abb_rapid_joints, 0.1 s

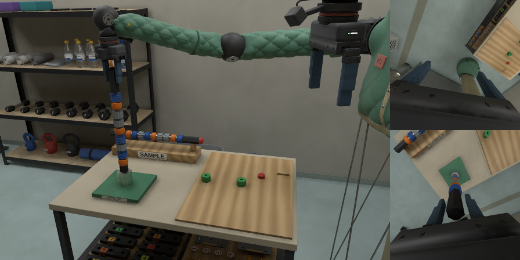R joints 84 12 -52 40 -123 107 148, 1079 -178 1242, 0 0 -100, -80 60 0, 47. L joints 142 76 -124 123 108 -98 45, 574 445 1343, 0 0 -100, 0 -100 0, 110. Torso joints 811. Base. Camera 861 1014 1503, -6 -93 -37, -100 7 -2
T_ROB_R: MoveAbsJ [83.9,11.9,-52.0,40.2,-123.2,107.4,148.1], vmax, fine, tool0;
T_ROB_R: g_MoveTo 46.9;
T_ROB_L: MoveAbsJ [142.1,76.2,-123.8,122.9,108.4,-98.1,44.5], vmax, fine, tool0;
T_ROB_L: g_MoveTo 110.0;
Set_torso [811.5];
Set_base [0.0,0.0,0.0];

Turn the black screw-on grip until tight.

T_ROB_R: MoveAbsJ [83.9,12.1,-52.2,40.8,-123.2,107.5,147.4], vmax, fine, tool0;
T_ROB_L: MoveAbsJ [142.2,76.3,-123.8,123.0,108.4,-98.2,44.5], vmax, fine, tool0;
